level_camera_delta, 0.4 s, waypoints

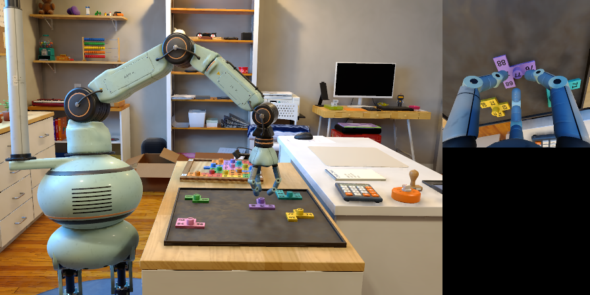R 142 417 1293, 0 100 1, 72 0 70, 34, tips 0 -25 147, 22 13 147, -21 12 146. Base. Camera 1197, 0 21 98, 100 -2 0

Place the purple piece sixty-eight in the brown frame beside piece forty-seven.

R502508502500500500492t500505498i495497498m505497498 B500500500
